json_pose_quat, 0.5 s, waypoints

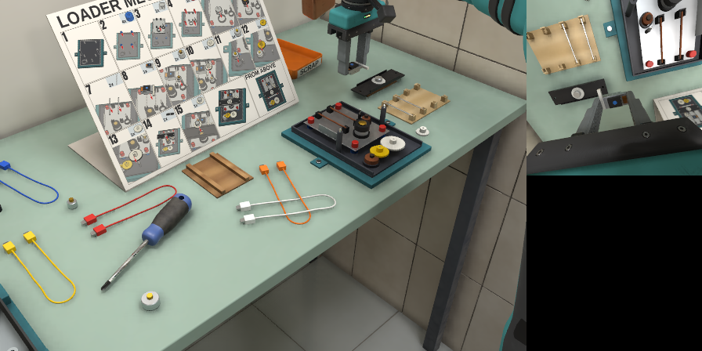R 665 299 930, -1 0 -100, -78 63 1, 43. Base. Camera -414 302 1460, 79 13 -61, 16 -99 0
{"arm": {"position": [0.665, 0.299, 0.930], "rotation": [0.004, 0.430, -0.903, -0.002], "gripper": 0.043}, "base": [0.000, 0.000, 0.000]}

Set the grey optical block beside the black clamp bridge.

{"arm": {"position": [0.709, 0.353, 0.869], "rotation": [0.002, 0.431, -0.903, -0.001], "gripper": 0.033}}
